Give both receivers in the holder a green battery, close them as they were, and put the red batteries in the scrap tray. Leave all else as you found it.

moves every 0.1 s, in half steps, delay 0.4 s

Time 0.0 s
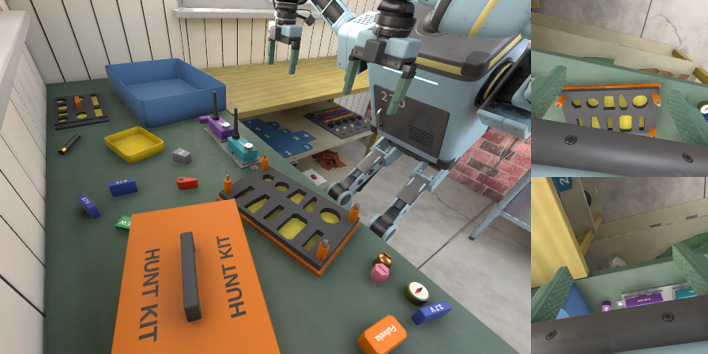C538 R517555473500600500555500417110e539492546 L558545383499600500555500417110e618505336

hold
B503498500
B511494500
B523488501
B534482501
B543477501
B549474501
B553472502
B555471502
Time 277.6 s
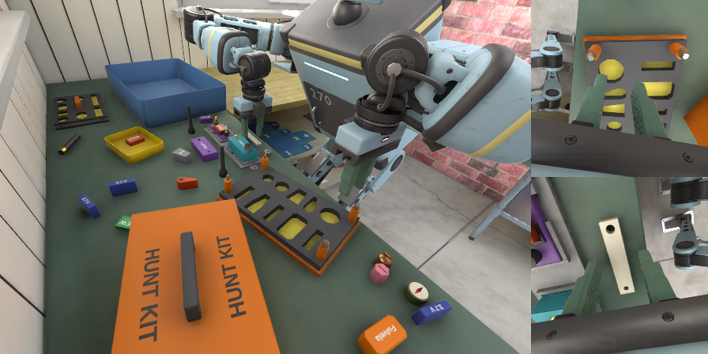C538 R495596433502600498584499555042e446529494 L541569339500600500417500444028e608537309

R420496508475498482500 L432514590512500508500e409506512
R436510506481498489500 L432514590513500510500e416504517
R463518503491500496500 L432514588511500509500
R486516502496500498500 L434516589512500508500
R496510500 L432516590512500508500
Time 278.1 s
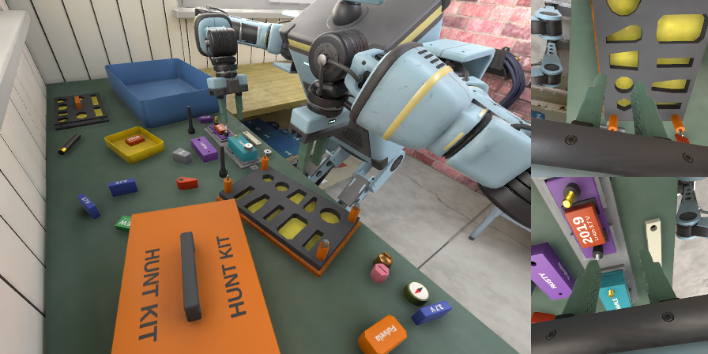C538 R475587435518595475583498556042e450534524 L523573363495600508417500444028e582539310

L432514590511500509500
L432514590513500510500e426514544
L432514590513500510500e431512546
L432514588511500509500
L432514590511500509500
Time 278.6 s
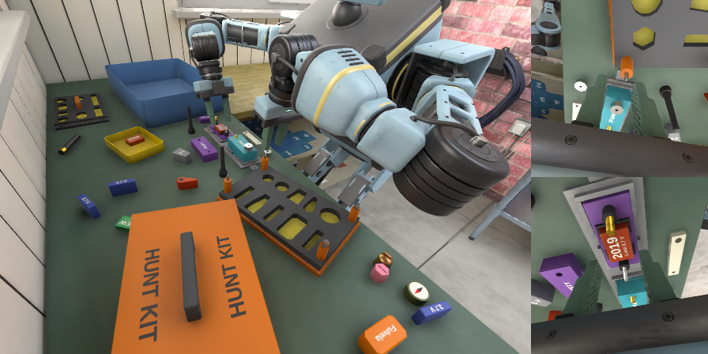C538 R470590435521593471583499556042e452537528 L504577388488597519417500444028e557543320

L432514590512500508500
L434514584510500507500
L438514580506500505500
L450516563503500503500e461504553
L469518536e476500533
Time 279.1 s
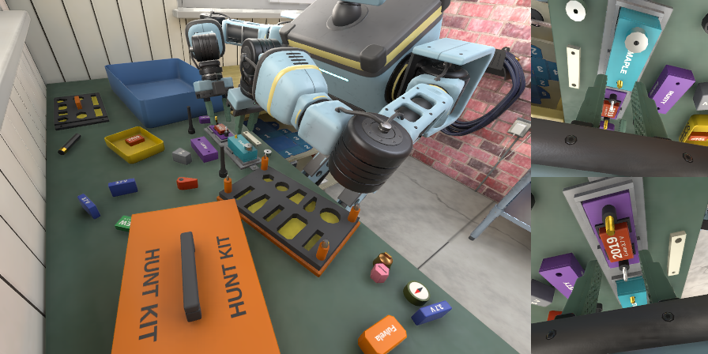C538 R470590435521593471583499556042e452536528 L485581413481594529417500444028e538547336

L485514515
hold
hold
hold
hold
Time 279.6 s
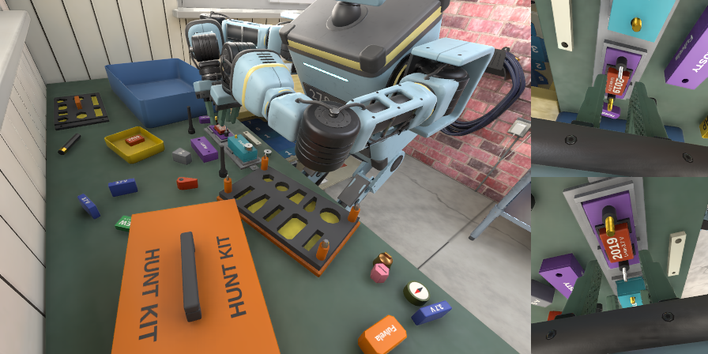C538 R470590436521593471583499556042e452537528 L474585428479592532417500444028e529549348

hold
hold
L501500498
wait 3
R500514500e500496500 L501512503502500501500
R501526503502502501500 L502524505501500503500
R501524503 L501526503
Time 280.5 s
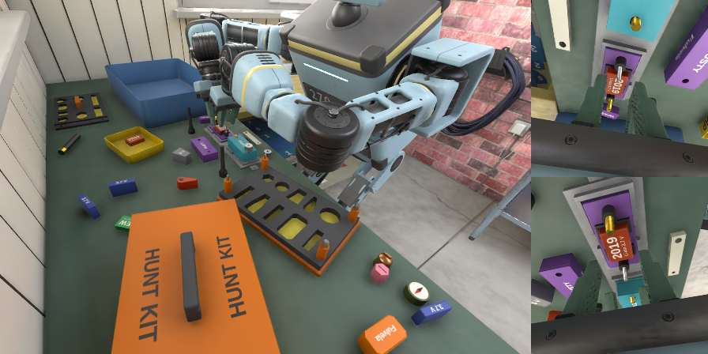C538 R470590435521593471583499556042e452537528 L474585428478592532417500444028e529549348

R502518501 L500526500
L500526500
R500502500 L500524500
L500516500
L500510500
